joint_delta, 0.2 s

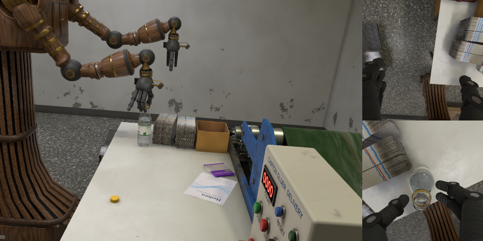R joints 27 -11 82 -11 -109 117, 593 -152 198, 1 0 -100, -42 -91 0, 46, tips 0 -33 145, 23 31 146, 0 31 147, -23 100 131. L joints 53 0 62 0 -115 90, 699 237 335, 0 0 -100, 0 -100 0, 126, tips 0 76 145, 23 -74 147, 0 -74 147, -23 -74 147. Torso joints 888. Camera 728 -1691 662, 3 95 -32, 100 0 8

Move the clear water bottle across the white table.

R500500500500500500499t500500500i500500500m500500500r500503497
